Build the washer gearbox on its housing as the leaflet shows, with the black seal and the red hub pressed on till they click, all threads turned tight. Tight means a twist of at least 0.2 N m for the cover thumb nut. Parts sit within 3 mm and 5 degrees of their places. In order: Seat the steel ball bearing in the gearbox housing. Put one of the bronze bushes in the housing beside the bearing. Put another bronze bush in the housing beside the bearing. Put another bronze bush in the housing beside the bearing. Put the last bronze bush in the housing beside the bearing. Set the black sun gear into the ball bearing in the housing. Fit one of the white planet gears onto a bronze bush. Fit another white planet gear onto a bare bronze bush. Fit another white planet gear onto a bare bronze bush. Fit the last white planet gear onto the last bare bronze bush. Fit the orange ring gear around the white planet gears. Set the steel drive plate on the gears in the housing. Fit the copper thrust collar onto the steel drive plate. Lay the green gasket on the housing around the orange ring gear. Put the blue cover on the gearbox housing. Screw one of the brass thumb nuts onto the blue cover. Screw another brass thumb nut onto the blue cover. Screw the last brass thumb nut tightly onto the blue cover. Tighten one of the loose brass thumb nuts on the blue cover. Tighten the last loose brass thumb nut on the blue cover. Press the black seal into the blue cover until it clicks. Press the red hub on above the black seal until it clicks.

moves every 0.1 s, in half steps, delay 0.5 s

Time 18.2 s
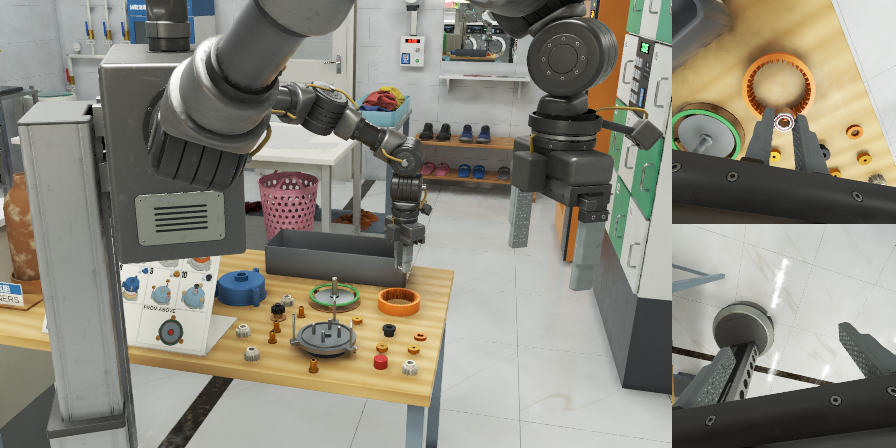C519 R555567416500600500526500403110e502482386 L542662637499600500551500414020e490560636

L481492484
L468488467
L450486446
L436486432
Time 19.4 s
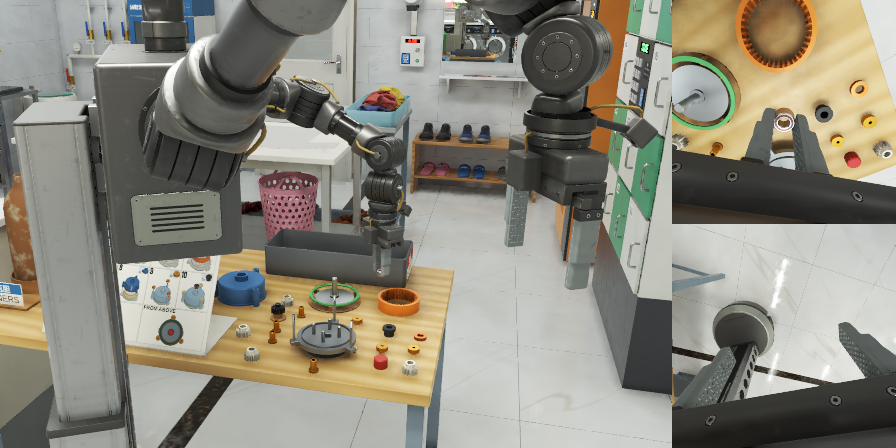C519 R555567416500600500526500403110e501482386 L527658620500600500551500414020e480558646

L429538424
L439558433
L457578454
L475588473
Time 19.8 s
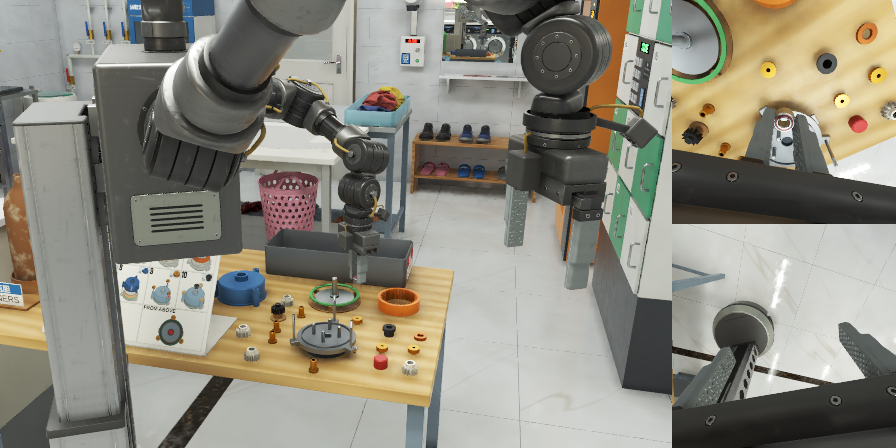C519 R555567416500600500526500403110e501482386 L512657605500600500551500414020e478559647

L487576488
L494552496
L500526500
hold
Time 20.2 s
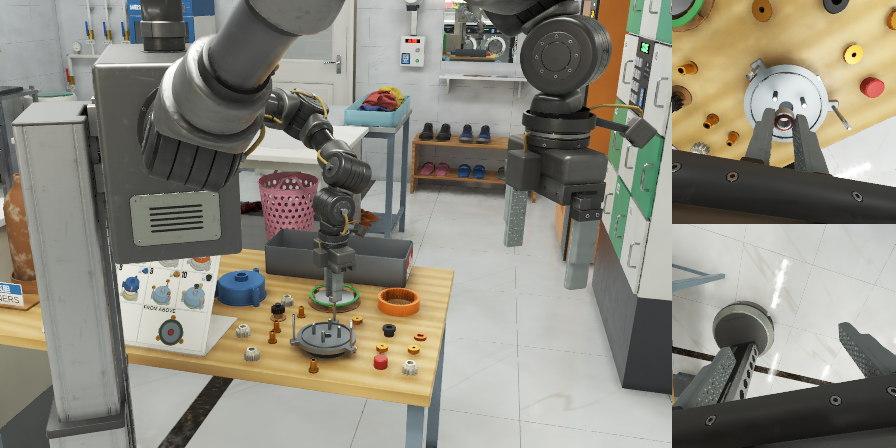C519 R555567416500600500526500403110e501482386 L498663591500600500551500414020e481568642

hold
hold
hold
L500502500
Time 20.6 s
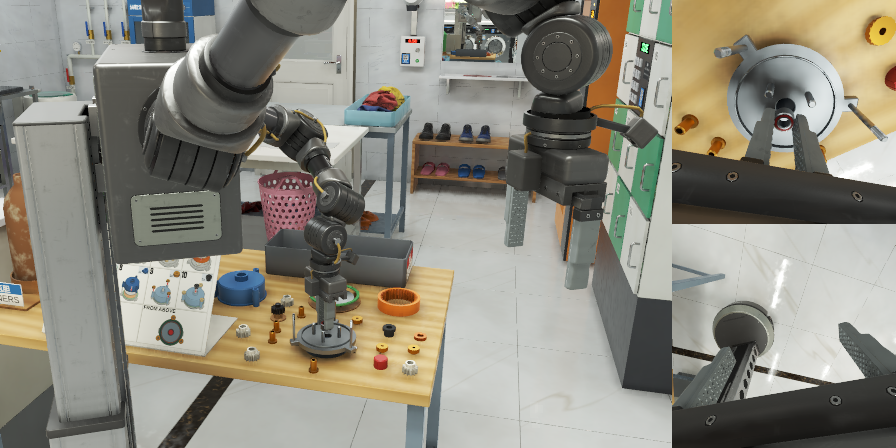C519 R555567416500600500526500403110e501482386 L494677587500600500551500414020e479578639

L500506500e504498499
L502510499
L503512501
L500514500
L500510500
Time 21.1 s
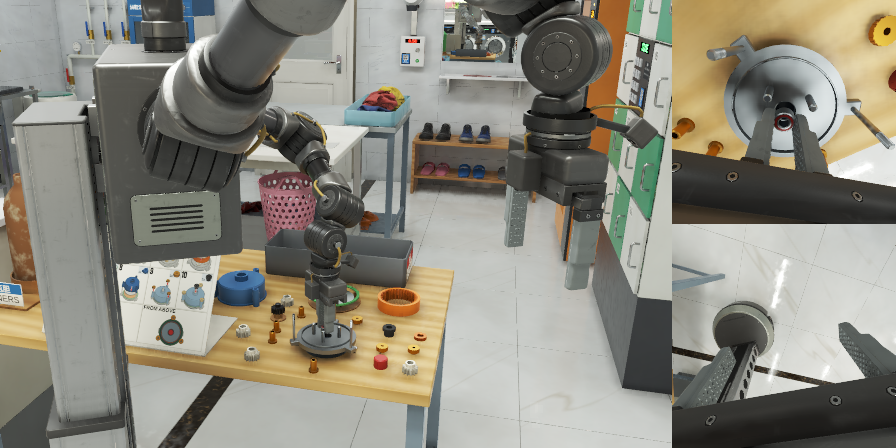C519 R555567416500600500526500403110e501482386 L495679587500600500551500414020e479579639

hold
L500502500
hold
hold
